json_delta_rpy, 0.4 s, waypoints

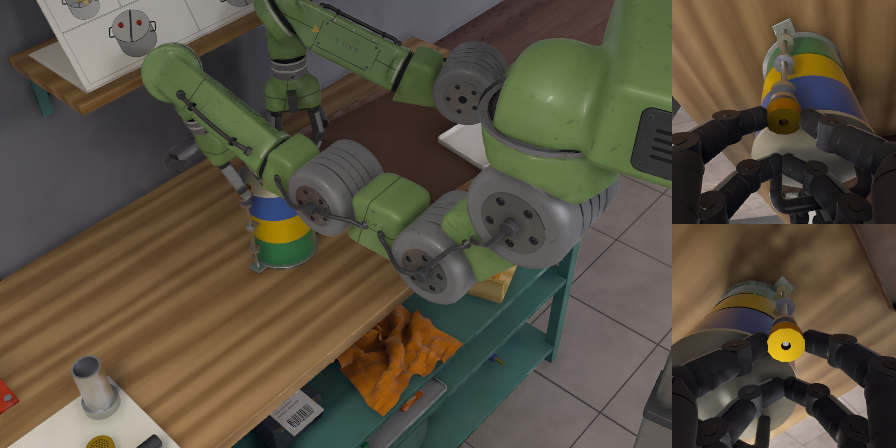R 602 -61 188, -6 6 -100, -78 -62 1, 19, tips 18 -16 146, 18 19 147, -18 5 146, -18 -5 145. L 616 55 195, -17 -30 -94, 87 -49 0, 17, tips 18 16 146, 18 -17 146, -18 -5 145, -18 4 145. Base. Camera -103 784 997, 45 -59 -67, -83 -56 -6

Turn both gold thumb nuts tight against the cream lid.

{"right": {"position": {"x": 1.2, "y": 1.5, "z": -0.1}, "rotation": {"roll": -0.4, "pitch": -0.2, "yaw": -5.9}, "grip": 0.03, "thumb": {"thumb_x": 0.5, "thumb_y": 25.6, "thumb_z": -13.5}, "index": {"index_x": -1.0, "index_y": -38.0, "index_z": -21.1}, "middle": {"middle_x": 0.0, "middle_y": -34.2, "middle_z": -24.2}, "ring": {"ring_x": 0.0, "ring_y": 34.2, "ring_z": -24.1}}, "left": {"position": {"x": -0.3, "y": -0.3, "z": 0.9}, "grip": 0.02, "thumb": {"thumb_x": 0.0, "thumb_y": -30.2, "thumb_z": -16.3}, "index": {"index_x": 1.0, "index_y": 44.8, "index_z": -29.9}, "middle": {"middle_x": 0.0, "middle_y": 40.4, "middle_z": -32.4}, "ring": {"ring_x": 0.0, "ring_y": -40.4, "ring_z": -33.4}}, "base": {"forward": 0.0, "left": 0.1, "turn_left": 0.0}}
